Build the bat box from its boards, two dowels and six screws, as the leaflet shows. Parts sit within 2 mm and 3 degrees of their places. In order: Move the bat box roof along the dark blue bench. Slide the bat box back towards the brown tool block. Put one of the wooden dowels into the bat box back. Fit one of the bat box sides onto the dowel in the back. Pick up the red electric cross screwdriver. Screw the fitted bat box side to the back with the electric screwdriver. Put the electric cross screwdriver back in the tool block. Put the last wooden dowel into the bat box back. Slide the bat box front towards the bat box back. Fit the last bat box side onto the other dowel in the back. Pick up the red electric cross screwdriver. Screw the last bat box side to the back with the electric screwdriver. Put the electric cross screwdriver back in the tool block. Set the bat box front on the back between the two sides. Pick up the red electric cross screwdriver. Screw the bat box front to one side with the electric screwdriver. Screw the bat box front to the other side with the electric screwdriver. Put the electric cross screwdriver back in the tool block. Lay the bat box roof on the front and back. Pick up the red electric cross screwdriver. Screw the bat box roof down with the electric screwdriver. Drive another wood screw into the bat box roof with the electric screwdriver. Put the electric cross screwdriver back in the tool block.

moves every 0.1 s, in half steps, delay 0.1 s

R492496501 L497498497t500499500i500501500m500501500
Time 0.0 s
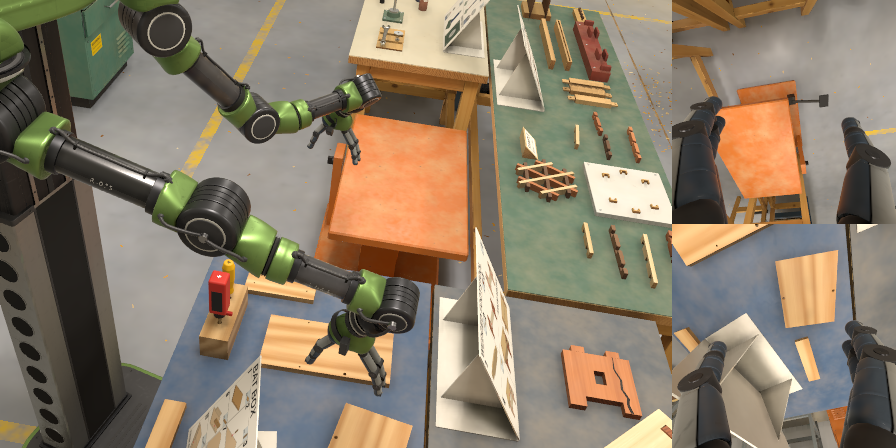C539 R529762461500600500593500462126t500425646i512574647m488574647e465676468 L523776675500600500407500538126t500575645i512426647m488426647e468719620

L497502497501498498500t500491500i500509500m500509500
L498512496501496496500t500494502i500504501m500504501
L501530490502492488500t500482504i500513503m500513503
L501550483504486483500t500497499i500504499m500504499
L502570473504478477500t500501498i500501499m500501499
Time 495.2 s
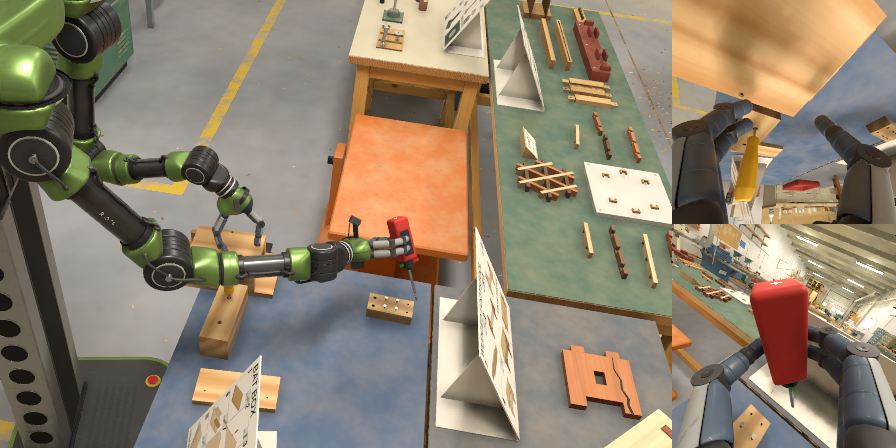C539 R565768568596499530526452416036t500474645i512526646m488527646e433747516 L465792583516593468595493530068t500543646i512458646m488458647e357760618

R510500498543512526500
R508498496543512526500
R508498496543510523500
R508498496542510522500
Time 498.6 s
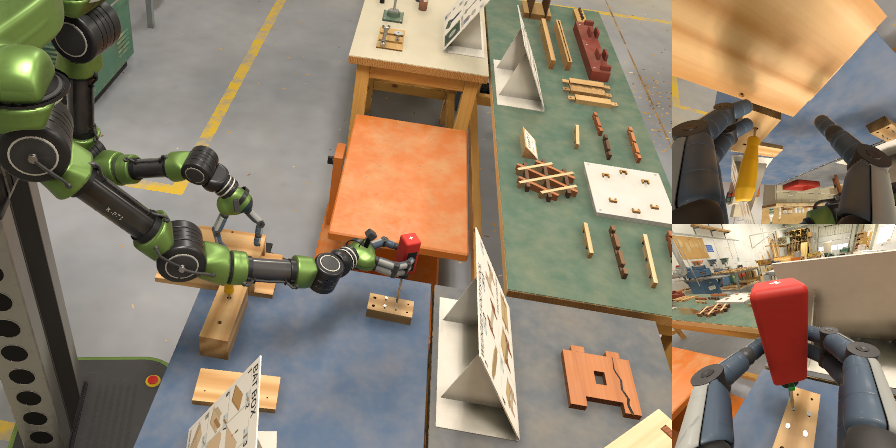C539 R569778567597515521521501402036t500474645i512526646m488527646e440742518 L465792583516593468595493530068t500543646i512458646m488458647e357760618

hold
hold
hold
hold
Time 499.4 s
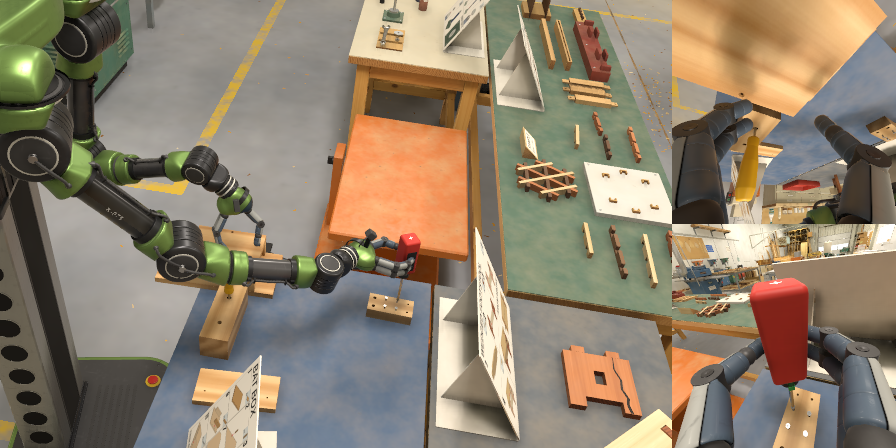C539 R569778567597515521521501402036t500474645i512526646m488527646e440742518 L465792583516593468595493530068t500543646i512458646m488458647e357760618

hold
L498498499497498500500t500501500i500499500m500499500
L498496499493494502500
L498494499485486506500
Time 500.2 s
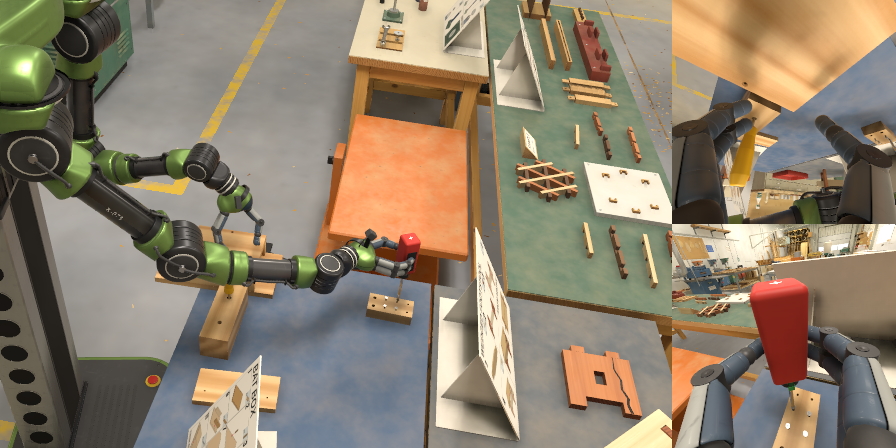C539 R569778567597515521521501402036t500474645i512526646m488527646e440742518 L464791582516589457590504543069t500544646i512457646m488457647e357760617

L497490500467464514500
L494492500469464515500
L494492500470462517500
L494492500469462518500
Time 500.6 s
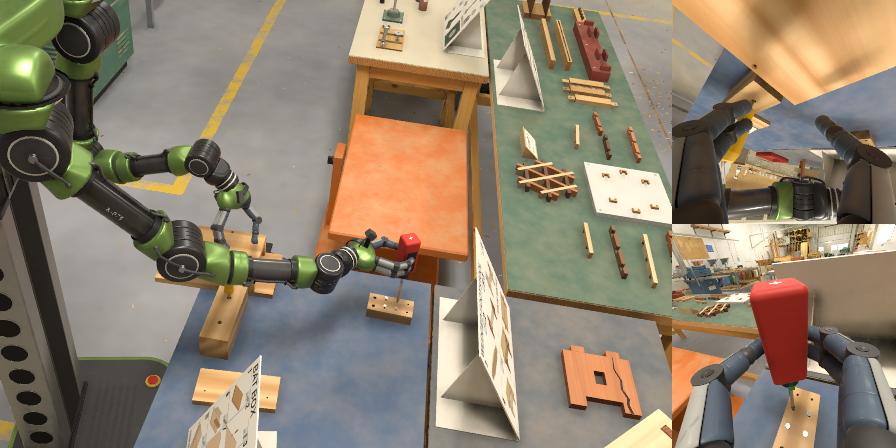C539 R569778567597515521521501402036t500474645i512526646m488527646e440742518 L464789582519582445579520558069t500544646i512457646m488457647e356760616

L497492500470462519500
L497494500472462518500
L497494500472462518500
L496496502473462519500
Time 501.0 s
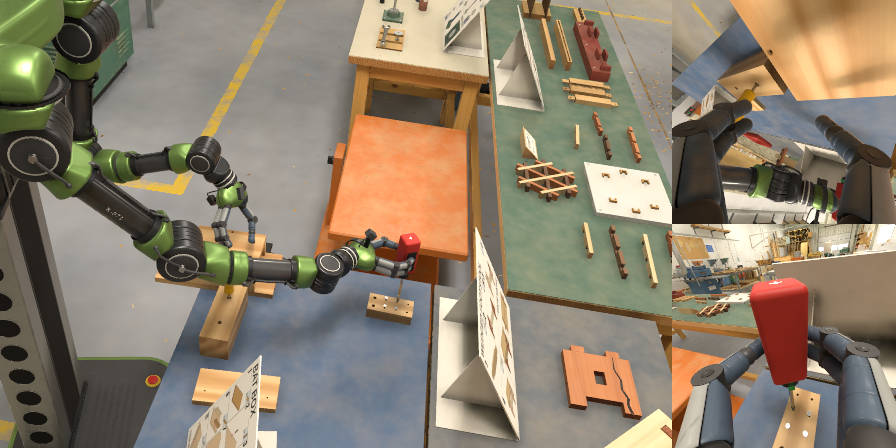C539 R569778567597515521521501402036t500474645i512526646m488527646e440742518 L464788582524574437562538568069t500544646i512457646m488457647e356760616

L496496502473460519500
L494496500473460519500
L494498500473460519500
L497498500473460519500
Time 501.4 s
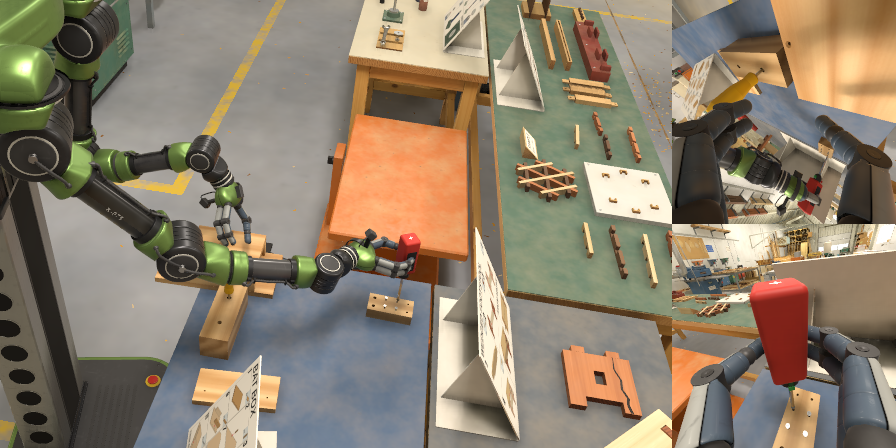C539 R569778567597515521521501402036t500474645i512526646m488527646e440742518 L463787582531567432541555573069t500544646i512457646m488457647e355760615

L497498500473460519500
L496498499474460518500
L496500499476460519500
L496500499476460519500
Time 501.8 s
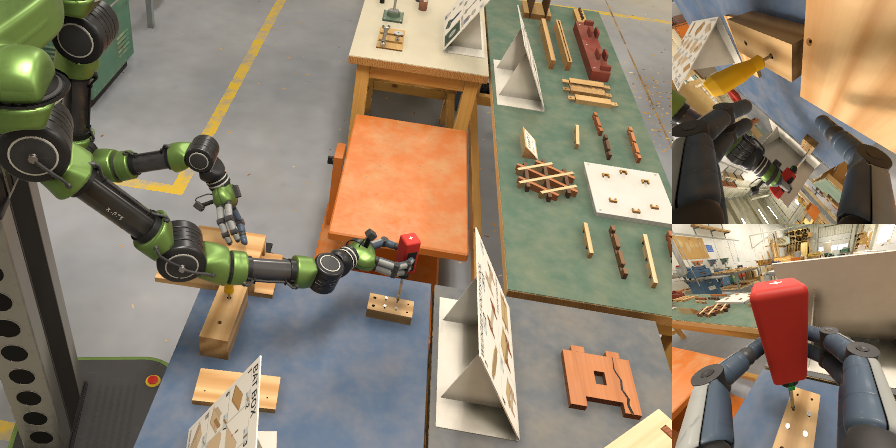C539 R569778567597515521521501402036t500474645i512526646m488527646e440742518 L463787582540560431518569570069t500544646i512457646m488457647e353760615

L498500499474460518500
L497500500474460518500
L497498500474460518500
L497498500473460519500
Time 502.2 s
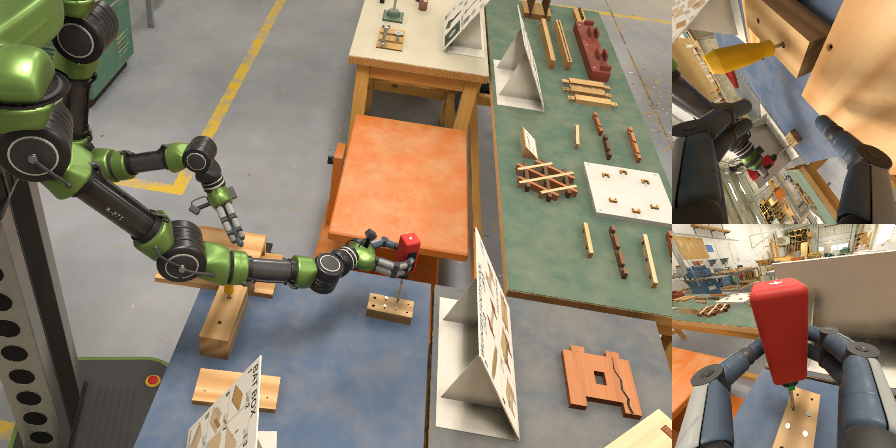C539 R569778567597515521521501402036t500474645i512526646m488527646e440742518 L463787582550555433496579561069t500544646i512457646m488457647e351759615

L497498500473460519500
L497500500474460518500
L496500502476460519500
R498500499 L496500502476460519500
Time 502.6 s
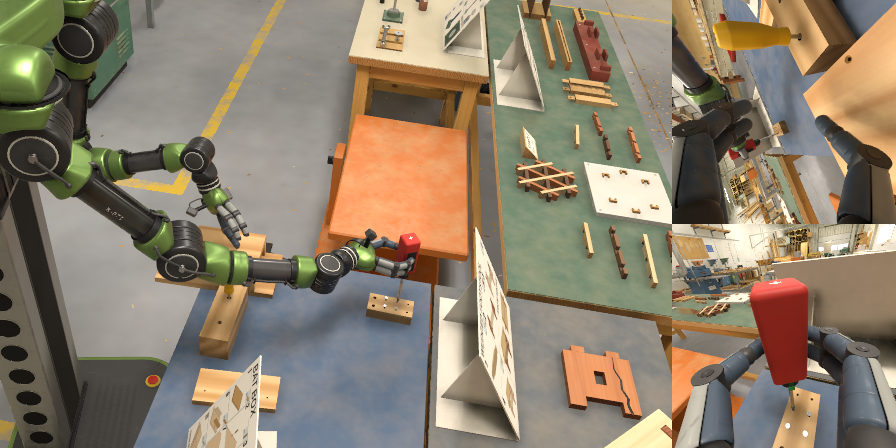C539 R569778567597515521521501402036t500474645i512526646m488527646e440742518 L463787582559551438475585546069t500544646i512457646m488457647e350759615

R498496499 L496500502474460518500
R497488497 L496500502474460518500
R497476497 L495500503474460518500
R496458499 L493500505473460519500
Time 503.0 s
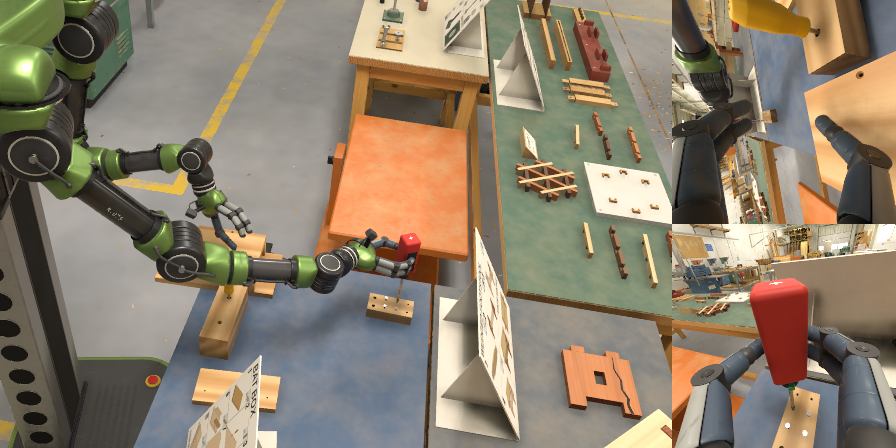C539 R569778566597516520521501402036t500474645i512526646m488527646e439743517 L463787583568549445458587526069t500544646i512457646m488457646e348758615

R496444502 L492500504473460519500
R486438504501498498500 L492500504473460519500
R475438511501496498500 L490502505474460518500
R453444518500494497500 L490502505474460518500
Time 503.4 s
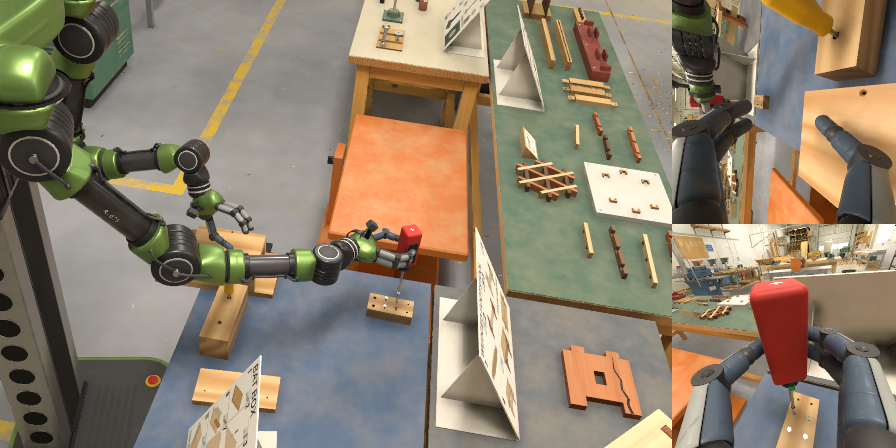C539 R568769567597515521521501402036t500474645i512526646m488527646e435745517 L462787584574549454445584502069t500544646i512457646m488457647e345757616

R430452530500490497500 L489504507473460519500
R403462541500488497500 L489504507475460521500
R383470548500484497500 L488504508475460521500
R372474552500482497500 L486504507475462521500
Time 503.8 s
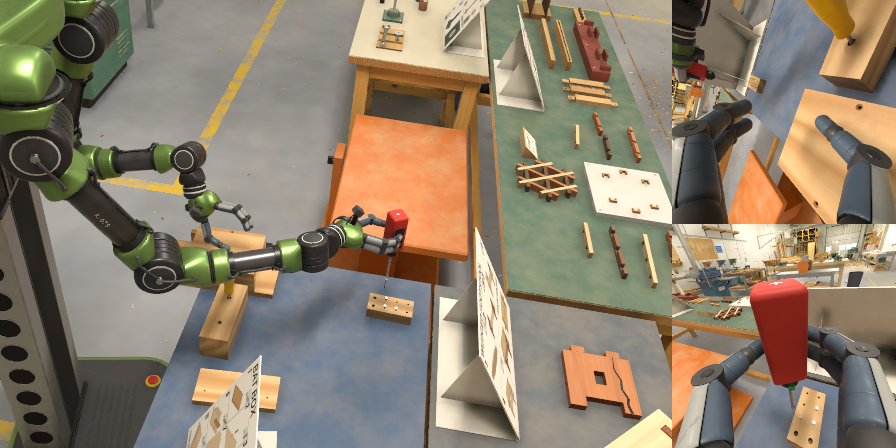C539 R555763573595514527527501404036t500474645i512526646m488527646e424752516 L461788585578552464439576477069t500544646i512457646m488457647e343757616

R369476549498480496500 L485506508475462521500
R368478551498478496500 L485506508475462521500
R369480549497478497500 L485508508475460521500
R368480548496478499500 L485508508473462522500
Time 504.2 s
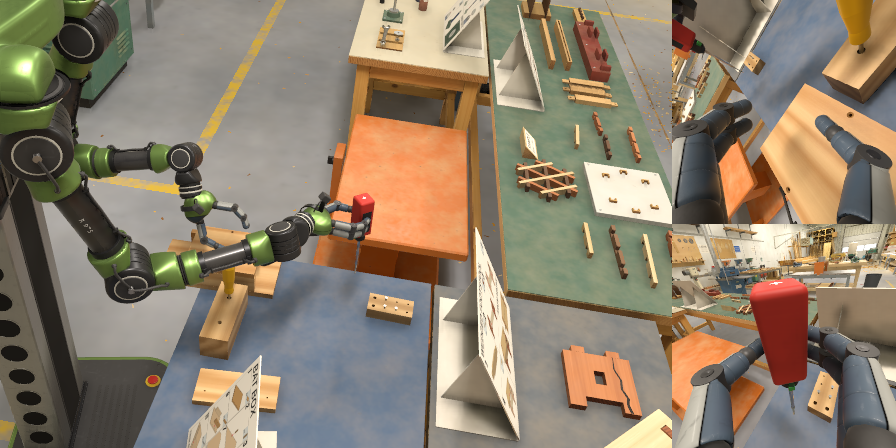C539 R534759581592514537538499407036t500474645i512526646m488527646e409758513 L459789587578556473439564453069t500544646i512457646m488457647e340756616

R366478546497478500500 L482510509473462522500
R366480544497478500500 L481510510473462522500
R364480542497480500500 L479510509473462522500
R364480542497480500500 L481510510473462522500
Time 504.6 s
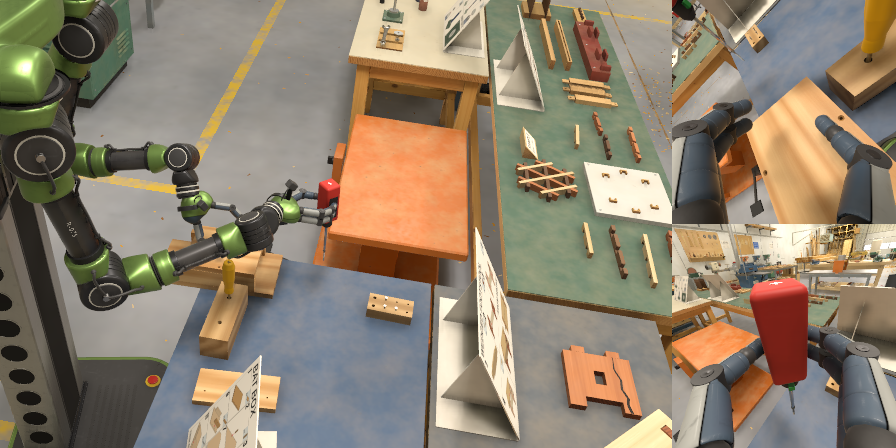C539 R512757589587515548548498413036t500474645i512526646m488527646e395761509 L456791589576563481444547432069t500544646i512457646m488457647e338755615

R364480542499480502500 L481510510475462521500
R366480544502480501500 L480512512476462522500
R367480545504478501500 L478514510476460522500
R368482548504476501500 L478514510475460523500
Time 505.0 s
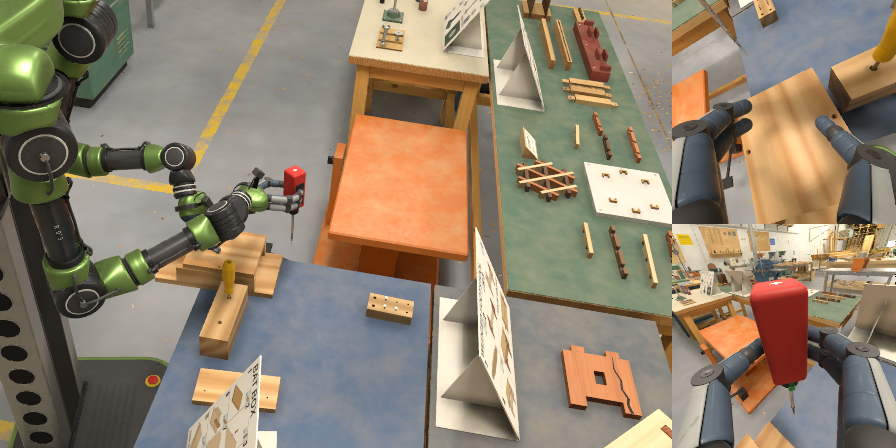C539 R490754596581516557557498418036t500474645i512526646m488527646e384762504 L453793591571569488456530416069t500544646i512457646m488457647e335754614

R368484551504472501500 L478514510475462523500
R369488552503470503500 L478512510476464522500
R372494549503468503500t500533486i500472489m500472489 L481512510479468519500
R384502544503468503500 L485510508486476514500
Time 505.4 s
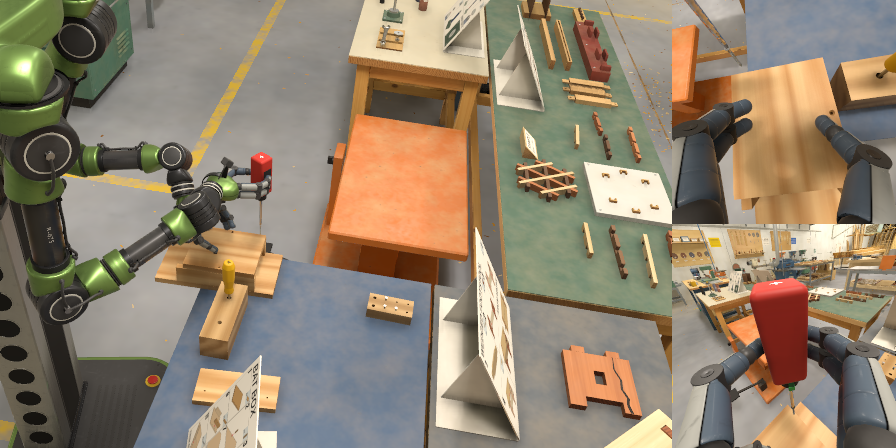C539 R469752604571516569569500428036t500474645i512526646m488527646e378762498 L450796593564577492472513405069t500544646i512457646m488457646e333753613

R402510535503472500500 L489506507489484509500
R431518526503478500500
R455524517
R477524509502492501500 L498500499500498500500
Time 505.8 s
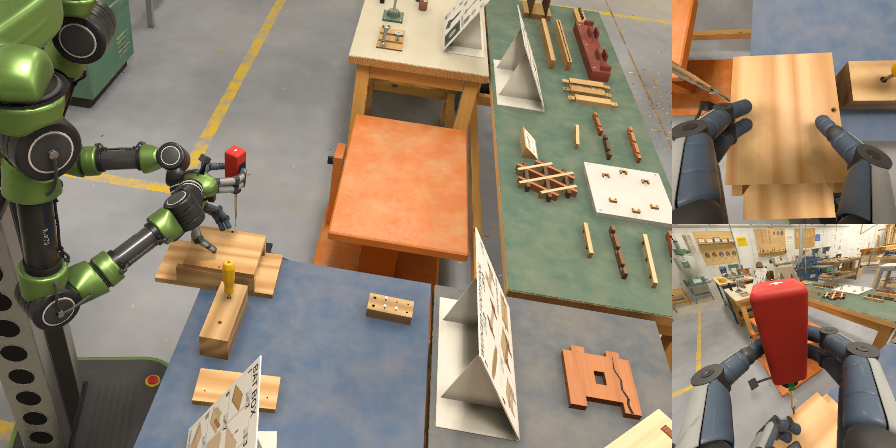C539 R456754609562515577578501438036t500474645i512526646m488527646e375761495 L449797593561579493478508403069t500544646i512457646m488457646e332752612

R489518504
R497508500500498500500
R498504499
hold
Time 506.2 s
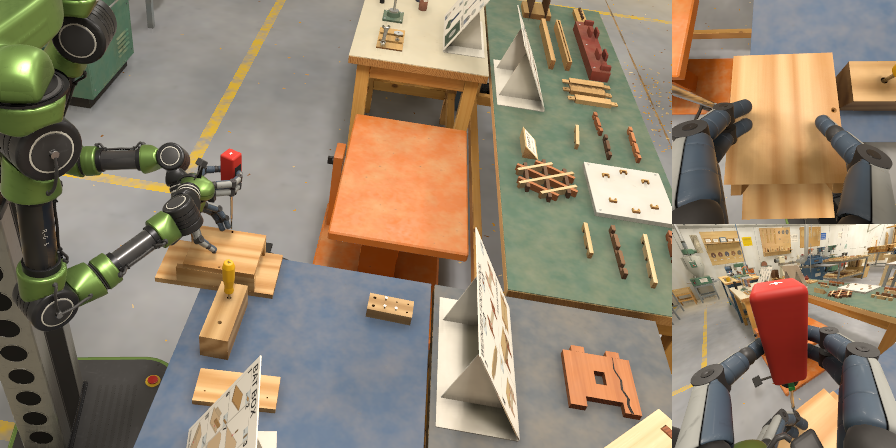C539 R455757610560515578579502439036t500474645i512526646m488527646e375761494 L449797593561579493479508403069t500544646i512457646m488457647e332752613

hold
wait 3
L497506500
L497512500
L497522500
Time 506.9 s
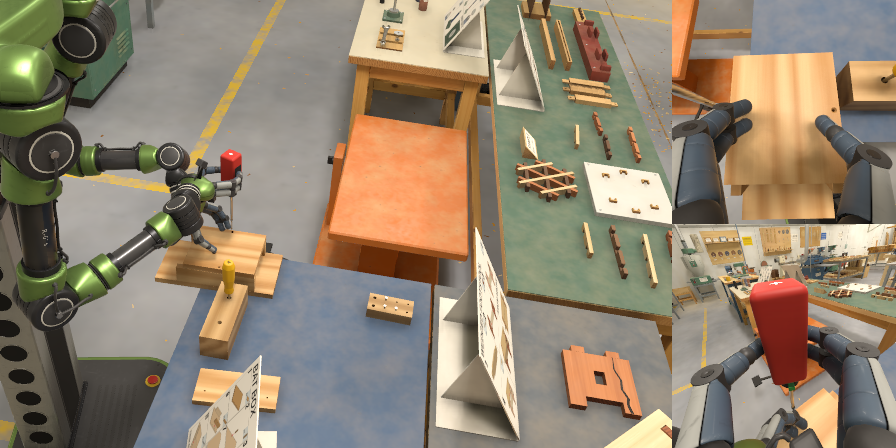C539 R454757610560515578579501439036t500474645i512526646m488527646e375761494 L448798593561579493479508403069t500544646i512457646m488457646e332752613

L499526502
L500528500
L498526499
L498520499
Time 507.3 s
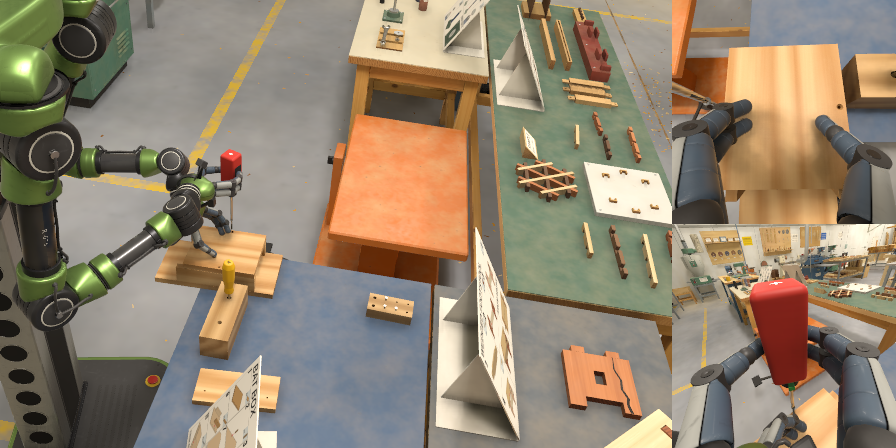C539 R454757610560515578579501439036t500474645i512526646m488527646e375761494 L449802594561579493479508403069t500544646i512457646m488457647e332752612

L498518499
L497518500
hold
L499518502
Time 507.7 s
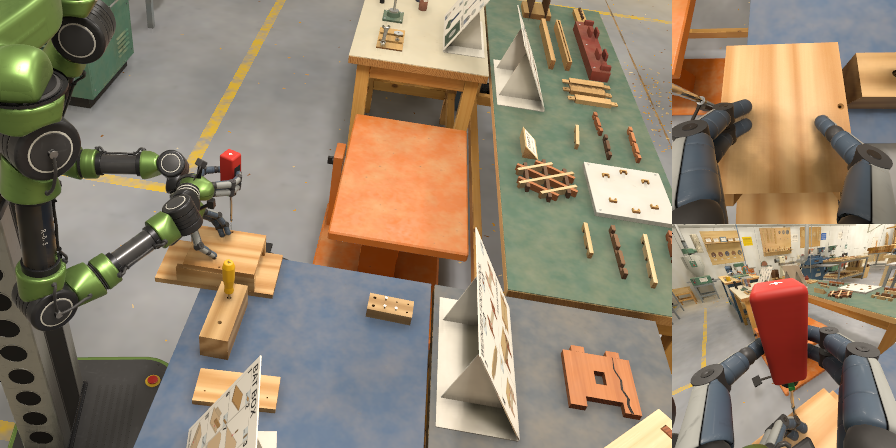C539 R454757609560515578579501439036t500474645i512526646m488527646e375761494 L449802593562578493479508403069t500543645i512457646m488456646e332752612

hold
Lm500501501
Lt500502500
hold
Lt500502501
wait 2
R503500500
R504504501
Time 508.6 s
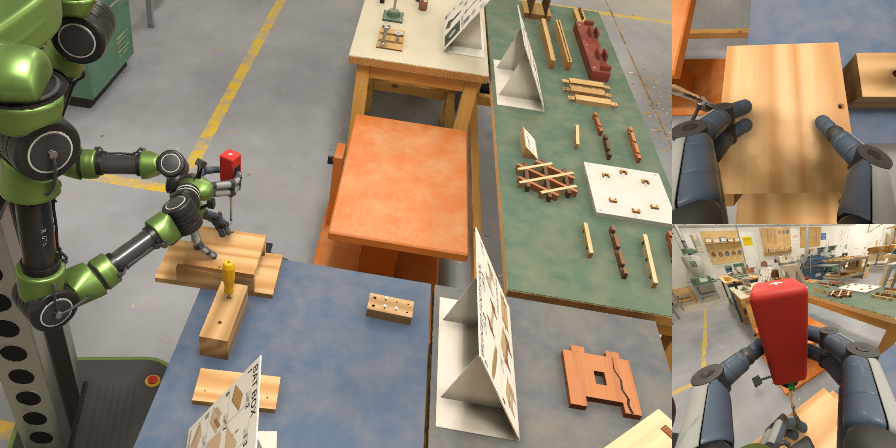C539 R454757609560515578579501439036t500474645i512526646m488527646e375761494 L449802593562578493479508403069t500544645i512457646m488457646e332752612

R504506501
R504508501 Lm500500501
hold
hold
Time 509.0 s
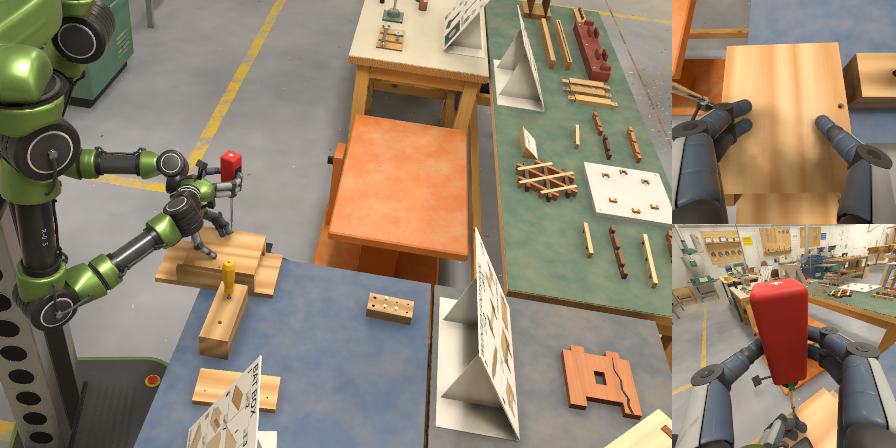C539 R455758610560515578579501439036t500474645i512526646m488527646e375761495 L449802593562578493479508403069t500544645i512457646m488457646e332752612

R503500500
hold
Lt500503500
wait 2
Lt500503501
hold
R504500501
hold
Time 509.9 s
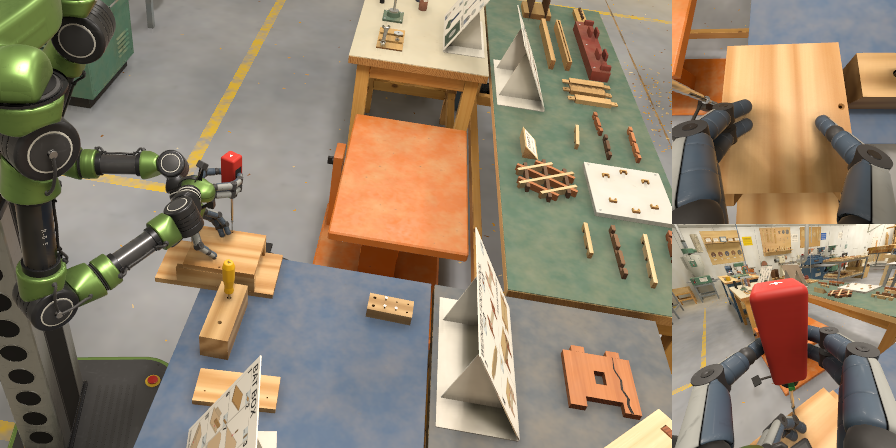C539 R455758610560515578579501439036t500474645i512526646m488527646e375761495 L449802594562578493479508403069t500544646i512457646m488457647e332752612

hold
Lm500499501
hold
hold
R498500499
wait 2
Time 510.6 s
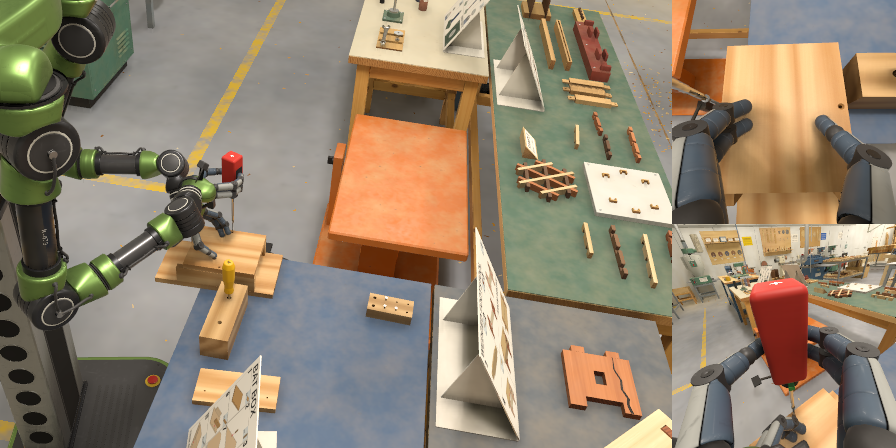C539 R455758610560515578579501439036t500474645i512526646m488527646e375761495 L449802594562578493479508403069t500544646i512457646m488457647e332752612

hold
hold
R500500500
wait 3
Lt500504500
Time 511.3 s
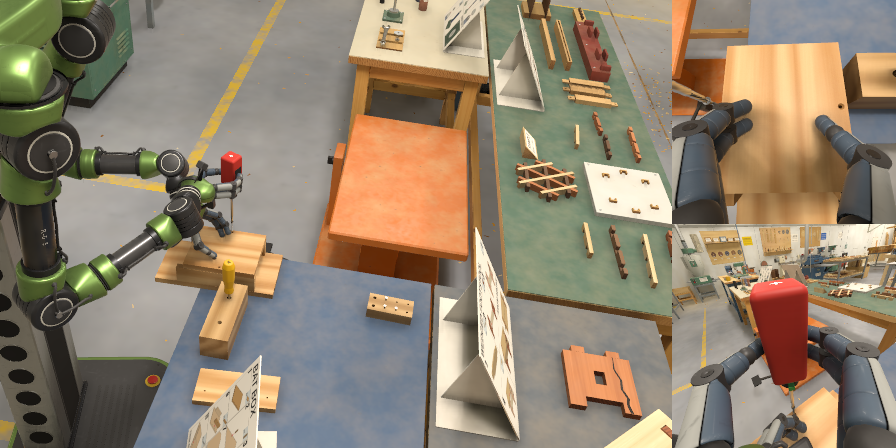C539 R455759610560515578579501439036t500474645i512526646m488527646e375761495 L449802594562578493479508403069t500544645i512457646m488457647e332752612

Lm500498501
hold
R501500498
R501502498
R501506498
R500508500
R500510500
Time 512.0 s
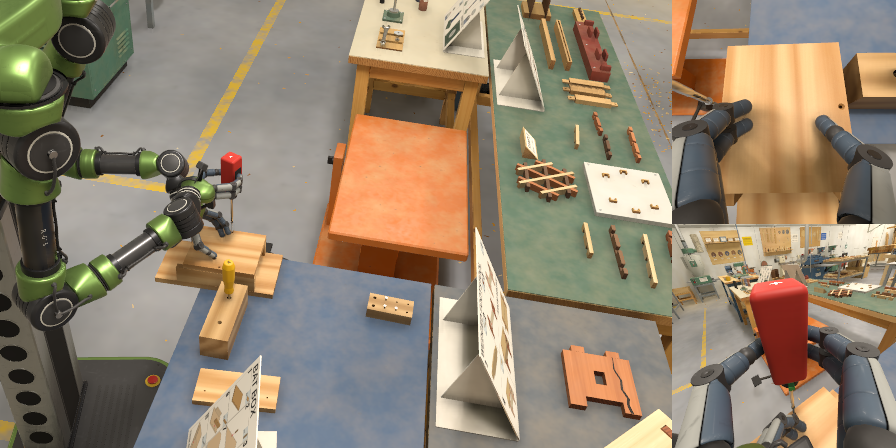C539 R455759609560515578579501439036t500474645i512526646m488527646e375761494 L449802594562578493479508403069t500544645i512457646m488457647e332752612

R500508500
hold
hold
hold
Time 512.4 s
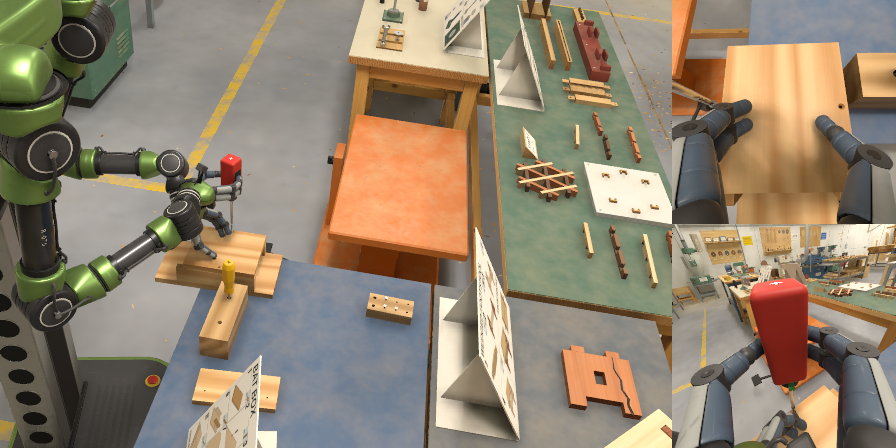C539 R454760609560515578579501439036t500474645i512526646m488527646e375761494 L449802594562578493479508403069t500544645i512457646m488457647e332752612

R501502498 Lm500497500
R501504498
R501510498
R502512501 Lm500497501
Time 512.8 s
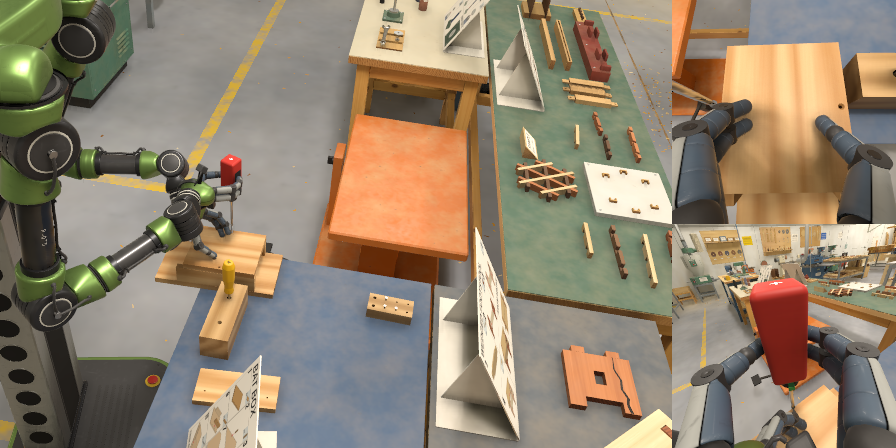C539 R455761609560515578579501439036t500474645i512526646m488527646e375761494 L449802593562578493479508403069t500544645i512457646m488457646e332752612

R502512501
R502512501
hold
R501506498
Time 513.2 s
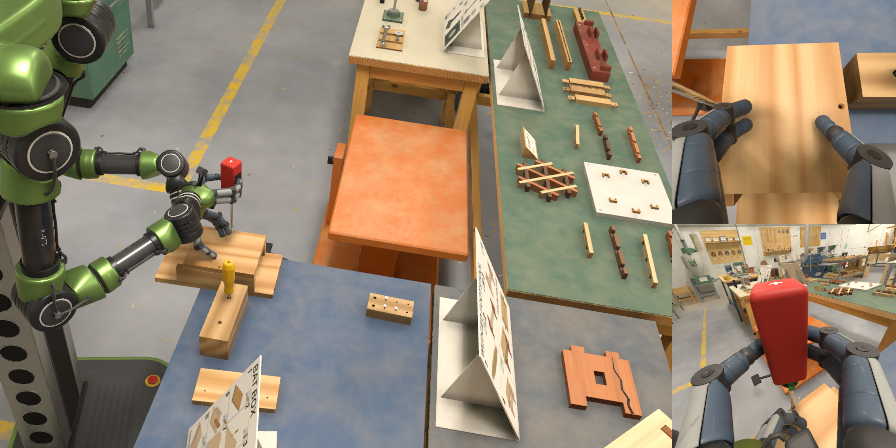C539 R455763610560515578579501439036t500474645i512526646m488527646e375761494 L449802593562578493479508403069t500544645i512457646m488457646e332752612

hold
hold
Lt500504501
hold
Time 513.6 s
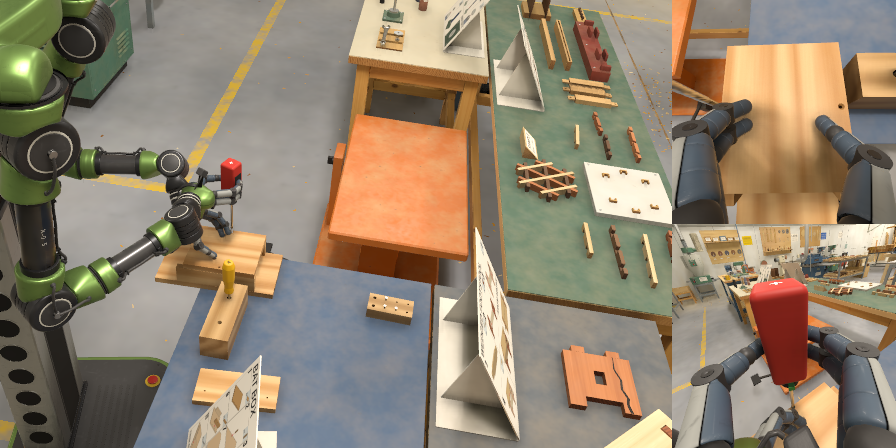C539 R455763609560515578579501439036t500474645i512526646m488527646e374761494 L449802593562578493479508403069t500544645i512457646m488457647e332752612

hold
R502500501
R502502501
R502504501 Lt500505500
R500506500
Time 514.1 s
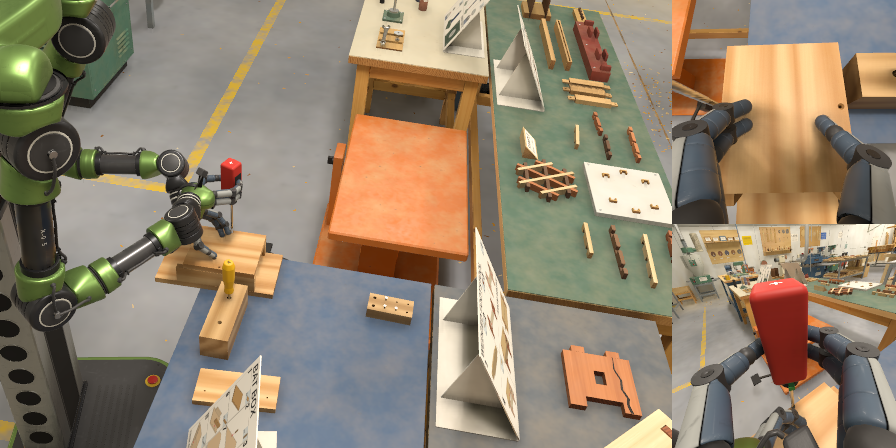C539 R455764609560515578579501439036t500474645i512526646m488527646e375761494 L449802593562578493479508403069t500544646i512457646m488457647e332752612

Lm500496501
hold
hold
hold
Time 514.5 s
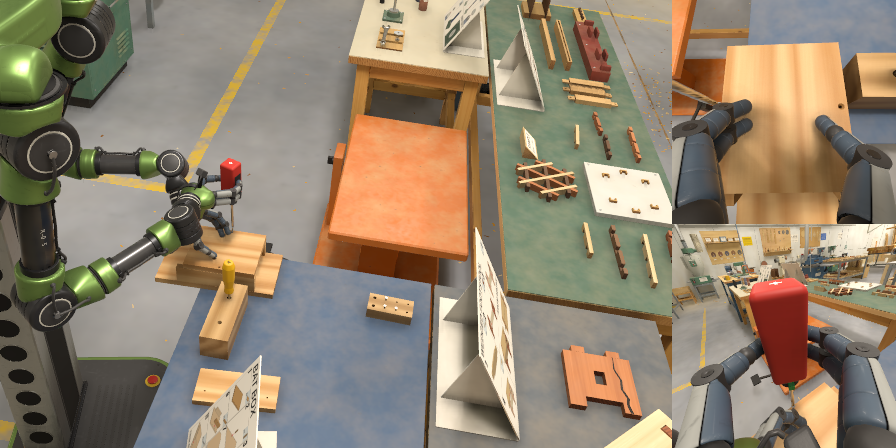C539 R454764609560515578579501439036t500474645i512526646m488527646e374761494 L449802593562578493479508403069t500544646i512457646m488457647e332752612

hold
R503506500
hold
hold
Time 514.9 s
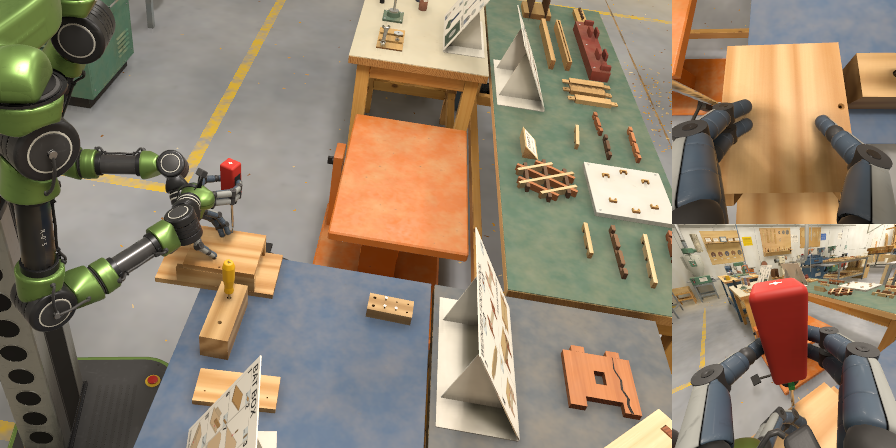C539 R455764609560514578579501439036t500474645i512526646m488527646e374761494 L449802593562578493479508402069t500544646i512457646m488457647e332752612

hold
R500506500 Lm500496500
hold
hold
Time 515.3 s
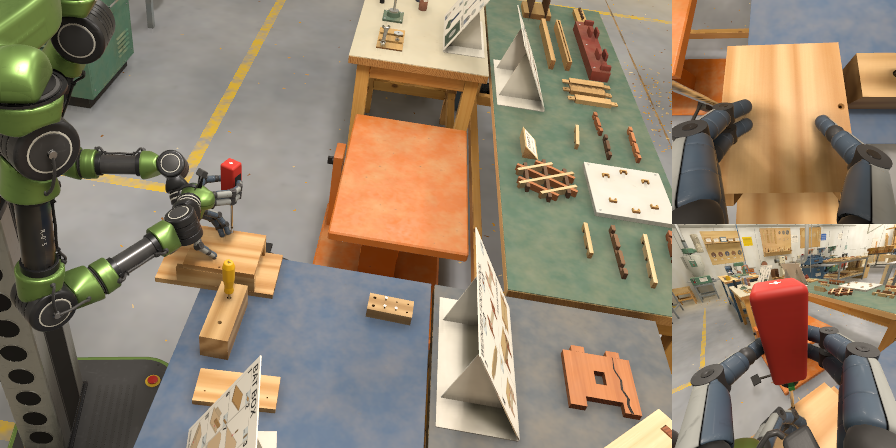C539 R455764609560514579579501439036t500474645i512526646m488527646e374761494 L449802593562578493479508403069t500544645i512457646m488457647e332752612

hold
R503508500 Lt500506500
hold
Lm500496501
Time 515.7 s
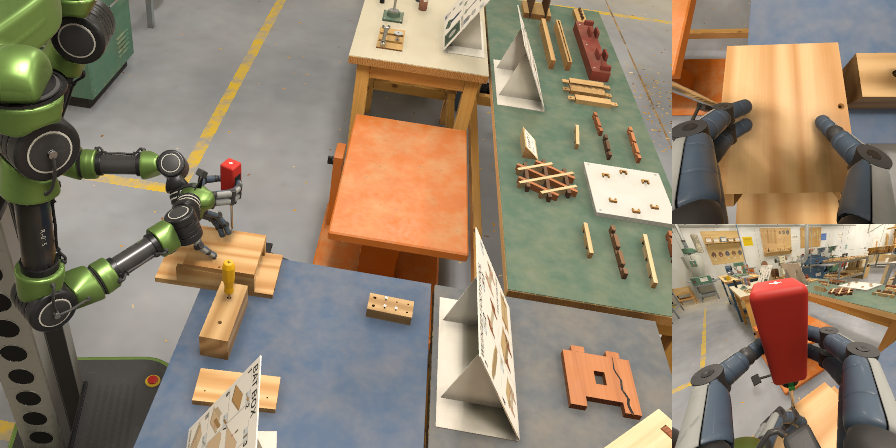C539 R454764609560514579579501439036t500474645i512526646m488527646e374761494 L449802593562578493479508403069t500544645i512457646m488457646e332752612

hold
R500510500
hold
hold
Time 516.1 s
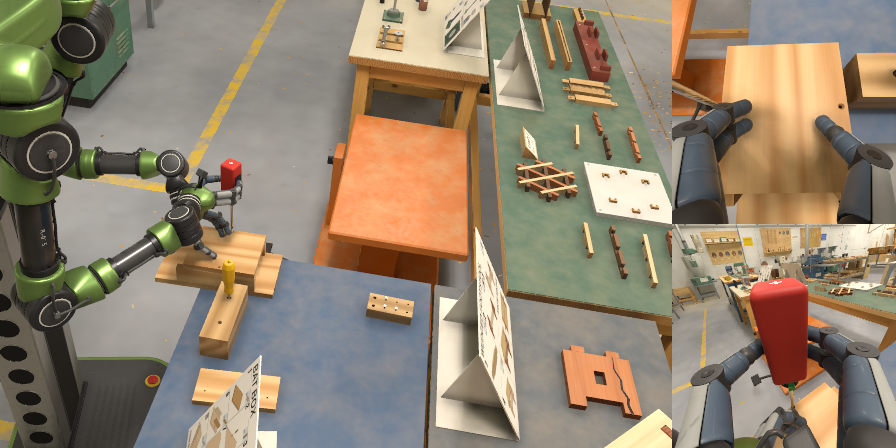C539 R455764609560514579579501439036t500474645i512526646m488527646e374761494 L449802593562578493479508403069t500544645i512457646m488457646e332752612

hold
R503512500 Lt500506501m500495501
hold
hold
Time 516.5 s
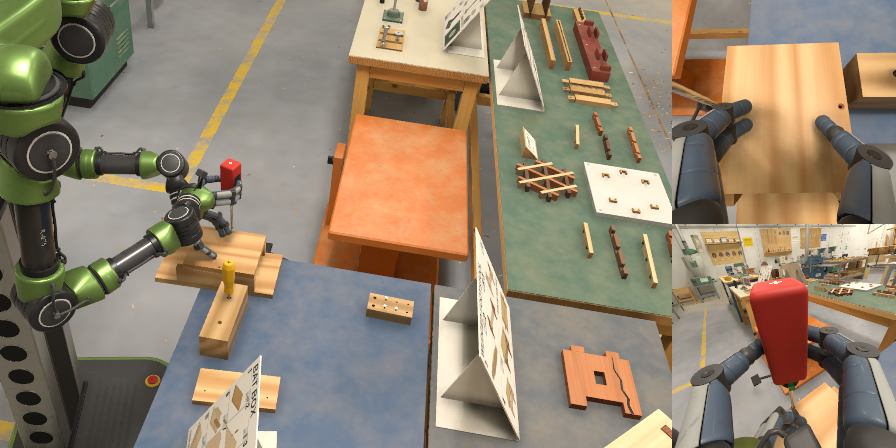C539 R454764609560514579579501439036t500474645i512526646m488527646e374761494 L449802593562578493479508403069t500544646i512457646m488457647e332752612

hold
R502512501
hold
R500514500
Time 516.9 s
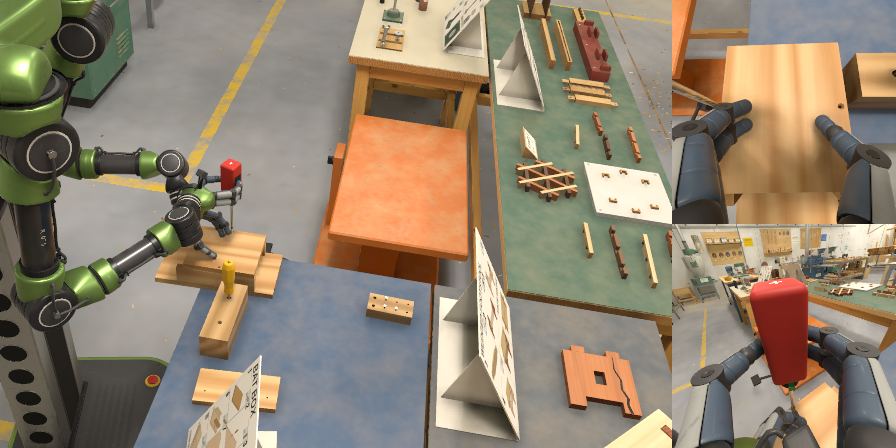C539 R454764609560514579579501439036t500474645i512526646m488527646e375761494 L448802593562578493479508403069t500544646i512457646m488457647e332752612

hold
R501514498 Lt500507500
hold
R503514500
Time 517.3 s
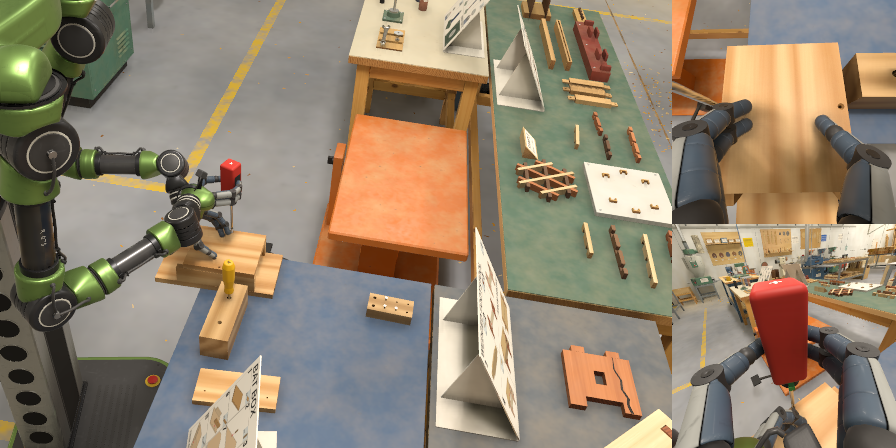C539 R454764609560514579579501439036t500474645i512526646m488527646e374761494 L448802593562578493479508403069t500544646i512457646m488457647e332752612

Lm500495500
R503514500
hold
R503516500
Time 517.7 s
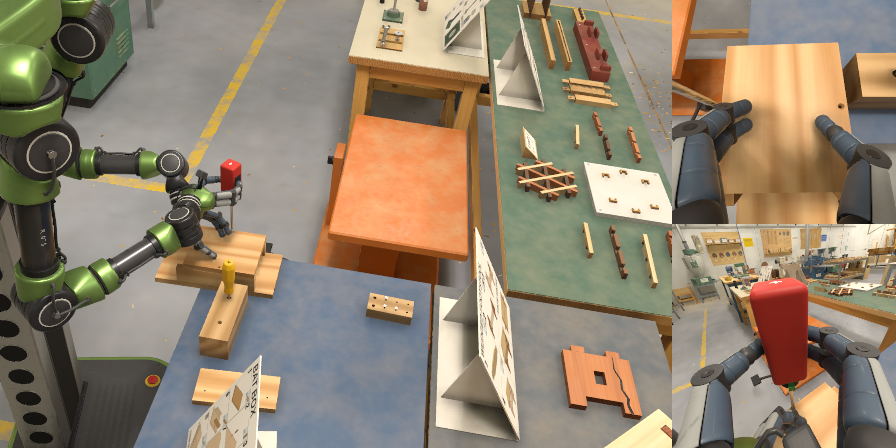C539 R454765609560514579579501439036t500474645i512526646m488527646e374761494 L449802593562578493479508403069t500544646i512457646m488457647e332752612

hold
hold
hold
R500514500 Lt500507499
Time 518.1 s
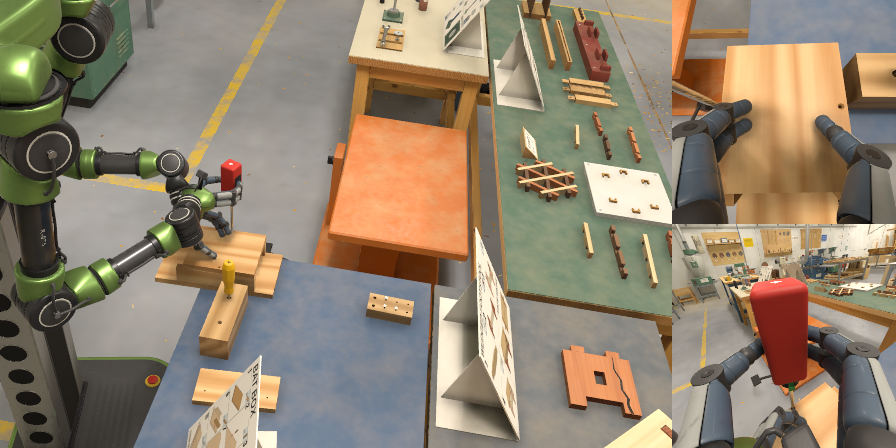C539 R455765610560514579579501439036t500474645i512526646m488527646e375761494 L449802593562578493479507402069t500544646i512457646m488457646e332752612

hold
hold
Lt500507500
hold
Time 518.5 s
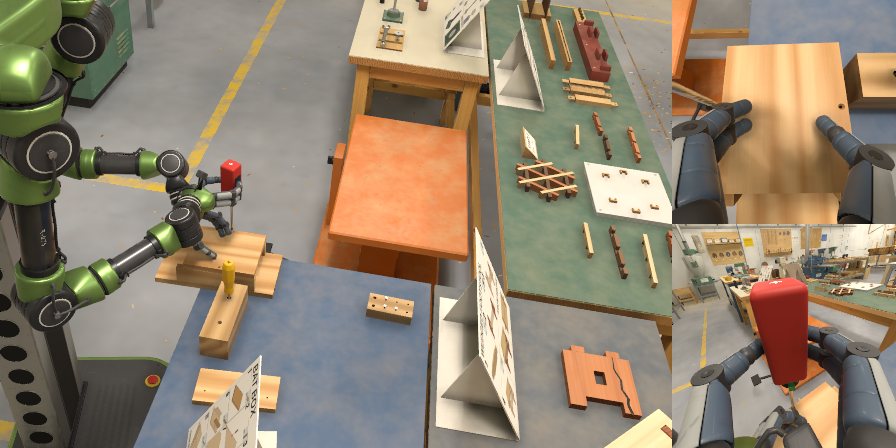C539 R454765609560514579579501439036t500474645i512526646m488527646e374761494 L449802593562578493479508402070t500545645i512457646m488457646e332752612

Lt500506501m500496501
hold
hold
hold
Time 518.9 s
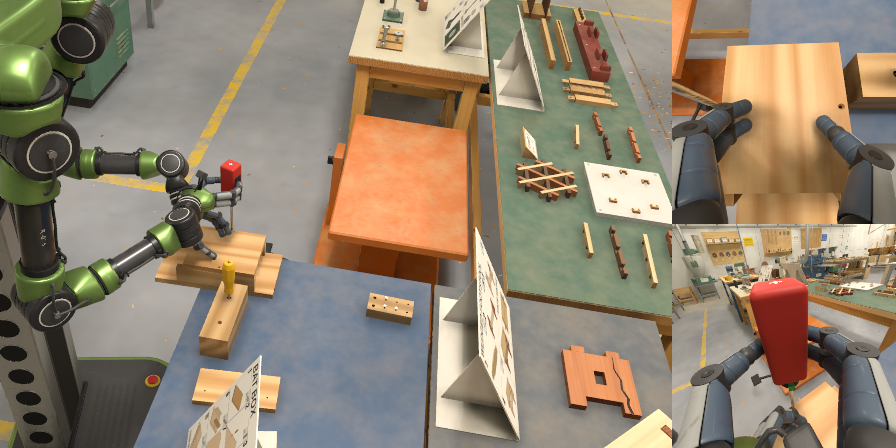C539 R454765610560514579579501439036t500474645i512526646m488527646e374761494 L449802593562578493479508402070t500545645i512457646m488457646e332752612

hold
hold
Lm500496501
hold
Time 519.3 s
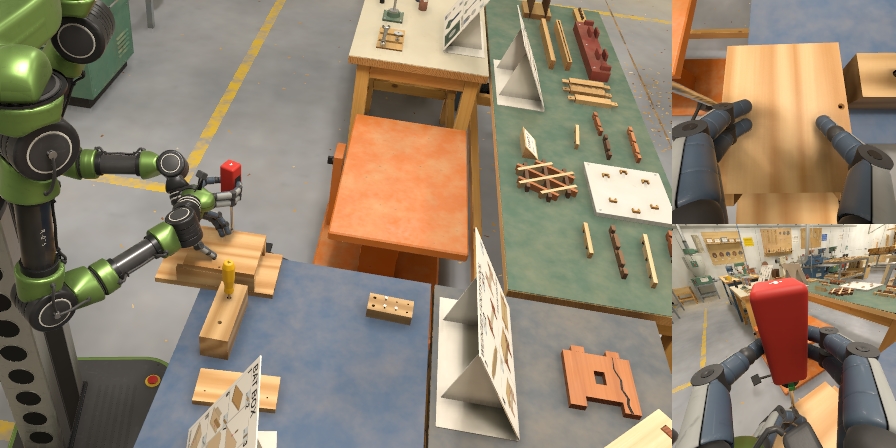C539 R454765610560514579579501439036t500474645i512526646m488527646e374761494 L449802593562578493479508402070t500545645i512457646m488457646e332752612

hold
Lt500505501
hold
hold
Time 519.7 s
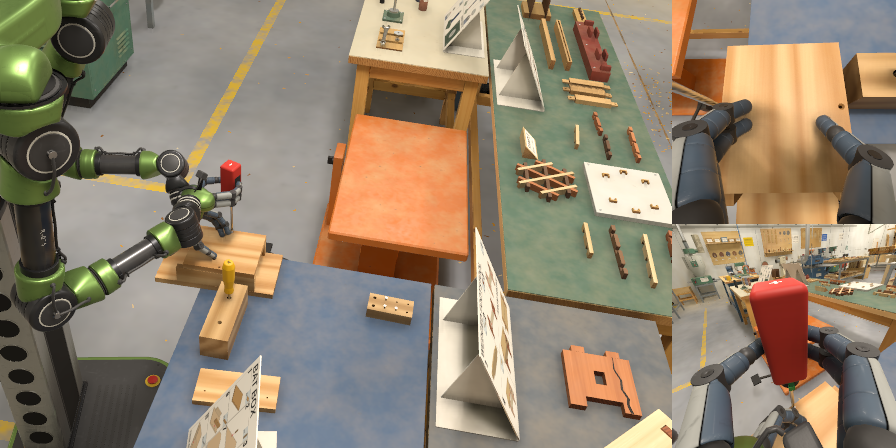C539 R454765610560514579580501439036t500474645i512526646m488527646e374761494 L449802593562578493479508402070t500544646i512457646m488457647e332752612

hold
L500516500
L500514500
R503512500 L500512500
